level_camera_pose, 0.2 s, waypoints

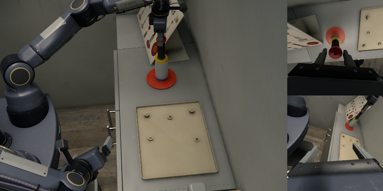R -185 803 486, 7 57 82, 87 -43 23, 110. L 34 836 1028, 0 100 0, -11 0 -99, 51. Base. Camera 1074, -3 76 65, 100 4 0
R454701372507557582587457523110 L509709507500600500489500401051 B500500500

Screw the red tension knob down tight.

L508709507500600500570500428051 B501500500
